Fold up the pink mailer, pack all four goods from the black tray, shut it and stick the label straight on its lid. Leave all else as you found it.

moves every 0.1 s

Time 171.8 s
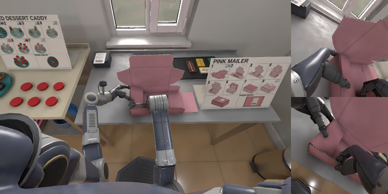C557 R507656330500599490494510599000t514534625i523546622m506546621r490542556l478542551e518624236 L480650353591541501513475404096t517511623i523394624m506393625r490460566l478461560e454634252 E510557

L503506499498502500500
R501511500 L503507500497502500500t494496500
R501511498t505535484i497493496m499491495r500501500 L502506501497502500500t495496500
R501510497t501514496i498497499m500496498 Lt498496500i500509503
R501508497501500499500t500499500i500500499m499500500r500499500 L502504498t495496500
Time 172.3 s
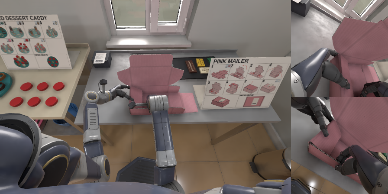C557 R507656329500600490494510599000t514534625i523547622m506546622r490543556l478542551e518624235 L480651354591540500512472405096t517512622i523397625m506396626r490460566l478461560e455634254 E510557

R501506497502501499500t500498500i501502500m500502500r500499500 Lt501497501i500506502m500503500
R501502497503501500500t500498499i501503500m500504500 L503503497499502500500t496496501
R502498497503501500500t500498499i501505500m500505500 Lt498495501i500504501m500501500
R501495497504501500500t501500499i501505501m500506501r500499502l500499501 Lt495496501i500502501
R501493498507499502500t502498499i501512503m500512503r500498503l501497503 Lt497497500i499500500m500497500
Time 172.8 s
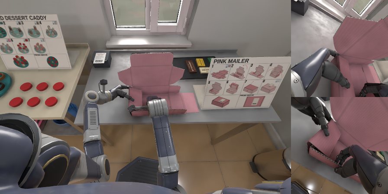C557 R507656328500600496495504600010t514528625i525552622m506553622r490541557l478541552e521626231 L480652353592540498511471405096t517510623i524399626m507398626r490460566l478461560e455634254 E510557

R501491498511497504500t502501499r500499506l501498505e529512488 Lt496497500i500499499m500496499
R501490498513497504500t502497499i500512502m500512502e538513488 Li500499500
R502491499513499504500t501500499i499506501m500506501r500500503l500500502 Lt496498500i500498499m500498500
R501492499513500505500t501495499i499509501m501508501r500500502l500500502 Li500497499
R501492500513499505500t500498499i499504500m501504500r500500502 Lt498499500i500498499
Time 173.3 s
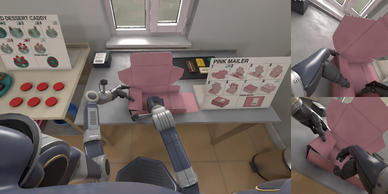C557 R507651329492598520493479597031t516522624i524568625m506568625r490540563l479539557e542633226 L481652353592540498510471405096t517509623i523396625m507393625r490460566l478461560e455634254 E510557

R501491501513499504500t500493499i500507500m500507500r500500502l500500502e576506521 Lt497499500i500498499
R500493501511499504500t500496500i500503500m500504500r500500502l500500502e576498531 Lt497499500i500498500
R501495501508499504500t500492500i500507500m500507500r500500502e552493523 Lt495499500
R501497500505499504500 L499501499t496498500
R500498500503499503500t500496500
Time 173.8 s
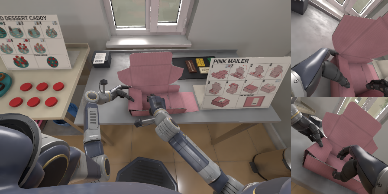C557 R507647330484592536493463593049t515513623i524576625m507577625r490540566l478539559e573632236 L480652353592540497510471405096t517509623i524394624m507393626r490460566l478461560e455634254 E510557

Rt500502501 Lt498498500
Rt500504501 Lt496498500
Lt496499500
Lt497499500
Rt499503500 Lt498499500
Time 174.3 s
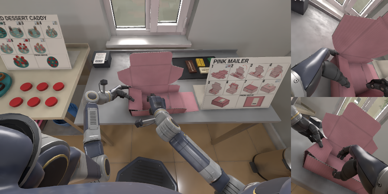C557 R507647330483592536493462592048t515514625i524577625m507577625r490540566l478539559e574631237 L480652353592540498510471405096t517509623i524394624m507393626r490460566l478461560e455634254 E510557

R500501499 Lt497499500
Rt499503500
Rt500503500 Lt495499500
hold
Lt496500500
Lt497500499
R498500500499499501500t500499499i500503500m500503500 Lt495500499
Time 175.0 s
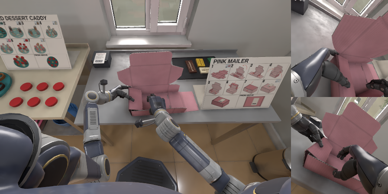C557 R507647330483592536493463592046t515516625i524577625m507577625r490540566l478539559e575631237 L480652353592540498510471405096t518509623i524394624m507393626r490460566l478461560e455634254 E510557

R493499499498495502500 Lt497500500
R488498499497493504500t500495500i500506500m500506500 Lt497500500
R485499501495495505500t500495500
R485502501493497505500t500493500i500505500m500505500e479505501 Lt495499500
R486503500492498505500i500504500m500504500e492501513
